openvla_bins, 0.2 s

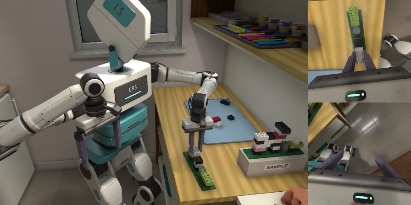R -176 179 793, 2 89 45, -64 36 -68, 128. L 195 222 1081, 2 89 45, -98 12 -18, 30. Base. Camera 775, -2 -89 -45

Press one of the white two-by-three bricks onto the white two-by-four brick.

128 128 128 128 128 128 255 128 125 126 127 128 127 100 128 128 128
